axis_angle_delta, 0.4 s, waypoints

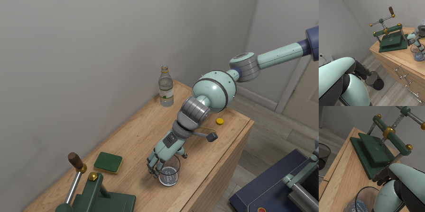R 704 -310 111, -1 1 -100, 100 -1 -1, 96, tips 15 -12 123, 21 106 124, 4 106 126, -13 107 122. L 452 -47 358, 0 0 -100, -100 0 0, 96, tips 15 12 123, 21 -106 124, 4 -106 125, -13 -107 122. Camera 867 -14 793, -29 -59 -75, -85 52 -7

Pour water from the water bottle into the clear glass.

right position: -3.1 -3.3 4.6; rotation: 0.23 -0.54 -0.81 16.7; thumb: 0.0 0.0 0.0; index: 0.0 0.0 0.0; middle: 0.0 0.0 0.0; ring: 0.0 0.0 0.0
left position: 0.0 0.0 0.0
